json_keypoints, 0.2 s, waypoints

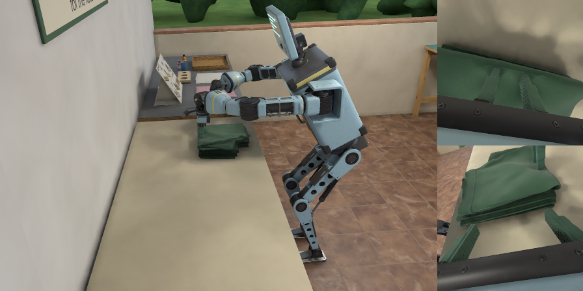R 534 -194 899, -1 88 -48, 100 1 0, 110. L 640 30 868, 9 1 -100, 0 -100 -1, 35. Base. Camera 619 1917 1764, -3 -89 -46, -100 5 -3
{"right": {"points": [534.8, -300.0, 956.4, 469.2, -194.9, 899.1, 599.2, -194.0, 899.4]}, "left": {"points": [629.2, 28.7, 987.9, 639.6, 2.0, 868.2, 639.4, 57.1, 868.6]}, "base": [0.0, 0.0, 0.000]}

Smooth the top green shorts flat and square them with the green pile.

{"right": {"points": [535.3, -299.9, 955.9, 469.6, -194.8, 898.6, 599.6, -194.1, 898.5]}, "left": {"points": [629.4, 28.5, 984.6, 639.9, 1.9, 864.8, 639.6, 57.0, 865.2]}, "base": [0.0, -0.1, 0.000]}
